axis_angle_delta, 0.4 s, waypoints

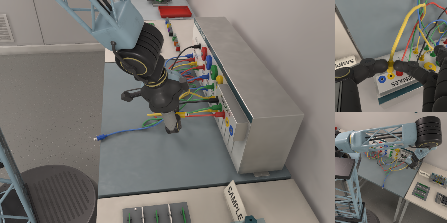R 414 -514 1056, 46 13 -88, 47 80 36, 9, tips 0 -18 157, 30 94 177, 0 14 160, -30 94 177. Camera 34 -1026 1566, 44 65 -62, 84 -54 3

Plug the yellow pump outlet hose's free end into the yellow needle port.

position: 6.9 -2.2 -4.1; rotation: -0.24 -0.59 0.78 12.0; gripper: 0.0; thumb: 0.0 2.1 -1.5; index: 0.0 0.1 0.0; middle: 0.0 -3.5 -2.8; ring: 0.0 0.0 0.0
